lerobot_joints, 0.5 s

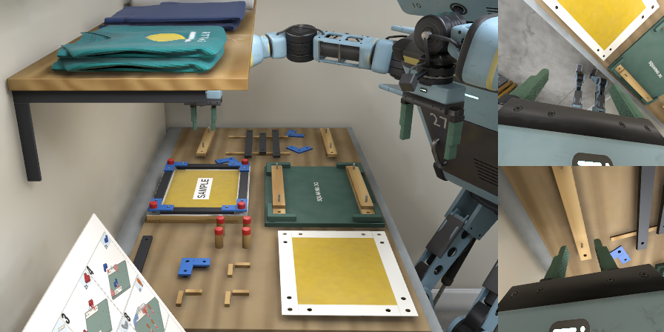R joints 128 64 -110 57 -80 83 -68, 536 -616 95, 1 0 -100, -85 52 0, 46. L joints 140 44 -84 119 114 -100 78, 396 174 276, 0 0 -100, 0 -100 0, 110. Torso joints 387. Base. Camera 1154 919 655, -41 -82 -39, -89 45 -1
{"right_j1.pos": 127.7, "right_j2.pos": 64.2, "right_j3.pos": -109.6, "right_j4.pos": 56.6, "right_j5.pos": -80.4, "right_j6.pos": 82.7, "right_j7.pos": -67.6, "right_grip.pos": 42, "left_j1.pos": 139.8, "left_j2.pos": 44.1, "left_j3.pos": -83.6, "left_j4.pos": 119.2, "left_j5.pos": 114.2, "left_j6.pos": -100.4, "left_j7.pos": 78.4, "left_grip.pos": 100, "t1.pos": 387.1, "forward.pos": 0.0, "left.pos": 0.0, "turn_left.pos": 0.0}

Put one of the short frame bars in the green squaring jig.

{"right_j1.pos": 126.0, "right_j2.pos": 64.4, "right_j3.pos": -109.5, "right_j4.pos": 55.6, "right_j5.pos": -80.2, "right_j6.pos": 81.2, "right_j7.pos": -68.7, "right_grip.pos": 42, "left_j1.pos": 139.9, "left_j2.pos": 44.1, "left_j3.pos": -83.6, "left_j4.pos": 119.3, "left_j5.pos": 114.2, "left_j6.pos": -100.5, "left_j7.pos": 78.4, "left_grip.pos": 100, "t1.pos": 387.1, "forward.pos": -0.1, "left.pos": 0.3, "turn_left.pos": 0.0}
